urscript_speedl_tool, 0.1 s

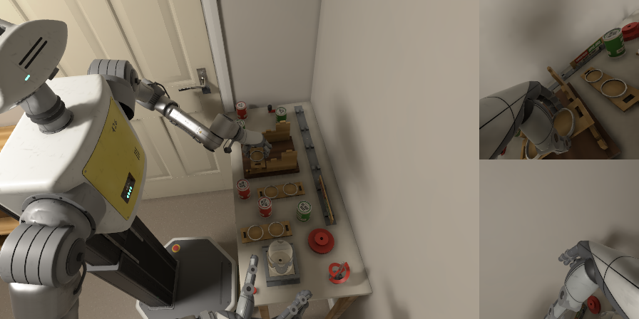R 12 628 164, 54 -1 84, 78 38 -49, 104, tips 9 -10 133, 25 112 135, 7 113 135, -11 113 131. L -33 1008 772, 4 100 6, -100 5 -7, 52, tips 13 -14 134, 26 -82 135, 7 -82 136, -11 -43 62. Base. Camera 1894, -9 80 60, 99 11 0

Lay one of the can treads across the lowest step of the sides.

speedl(in_tool([0.000, 0.000, 0.000, 0.00, 0.00, 0.00]), a=5) # right
rq_move(0) # right
set_thumb([0.000, 0.000, 0.000]) # right
set_index([0.000, 0.000, 0.000]) # right
set_middle([0.000, 0.000, 0.000]) # right
set_ring([0.000, 0.000, 0.000]) # right
speedl(in_tool([0.000, 0.000, 0.000, 0.00, 0.00, 0.00]), a=5) # left
rq_move(163) # left
set_thumb([0.000, 0.000, 0.000]) # left
set_index([0.000, 0.000, 0.000]) # left
set_middle([0.000, 0.000, 0.000]) # left
set_ring([0.000, 0.000, 0.000]) # left
set_base([0.000, 0.000, 0.00])
